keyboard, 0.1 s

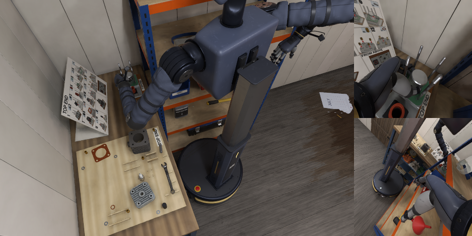R 566 893 967, 0 100 0, -87 0 -49, 96, tips 15 -12 123, 21 106 124, 4 106 125, -13 107 122, -28 104 102. L -357 1036 1005, 29 64 71, 92 1 -39, 47, tips 17 -16 124, 21 -79 125, 4 -77 125, -12 -73 122, -28 -75 109. Base. Camera 1135, -3 83 55, 100 4 0

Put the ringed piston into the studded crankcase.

L> x15
